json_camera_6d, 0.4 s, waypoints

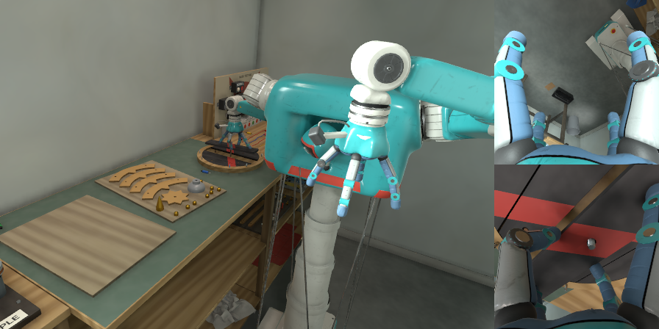R -61 -94 1633, -2 93 37, 49 -31 81, 51, tips 0 -32 123, 87 0 116, 0 33 123, -87 0 116. L 183 47 573, -7 91 40, -89 -24 39, 126, tips 0 73 123, 73 0 123, 0 -73 123, -73 0 123. Base. Camera 1504, 7 -91 -40
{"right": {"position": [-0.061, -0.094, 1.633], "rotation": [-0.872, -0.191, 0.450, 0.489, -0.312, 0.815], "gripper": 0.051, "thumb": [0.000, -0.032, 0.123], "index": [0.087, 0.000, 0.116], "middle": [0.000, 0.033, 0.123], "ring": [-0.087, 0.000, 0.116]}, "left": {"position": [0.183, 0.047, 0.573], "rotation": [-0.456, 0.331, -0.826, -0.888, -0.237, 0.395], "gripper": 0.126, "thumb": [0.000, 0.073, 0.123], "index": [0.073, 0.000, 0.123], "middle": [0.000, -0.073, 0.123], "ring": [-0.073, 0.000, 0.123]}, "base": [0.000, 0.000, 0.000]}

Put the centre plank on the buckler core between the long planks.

{"right": {"position": [-0.063, -0.070, 1.643], "rotation": [-0.873, -0.190, 0.450, 0.488, -0.312, 0.815], "gripper": 0.037, "thumb": [0.000, -0.018, 0.118], "index": [0.082, 0.000, 0.119], "middle": [0.000, 0.013, 0.116], "ring": [-0.085, 0.000, 0.118]}, "left": {"position": [0.183, 0.048, 0.573], "rotation": [-0.456, 0.331, -0.826, -0.888, -0.237, 0.395], "gripper": 0.126, "thumb": [0.000, 0.073, 0.123], "index": [0.073, 0.000, 0.123], "middle": [0.000, -0.073, 0.123], "ring": [-0.073, 0.000, 0.123]}, "base": [-0.001, 0.000, 0.000]}
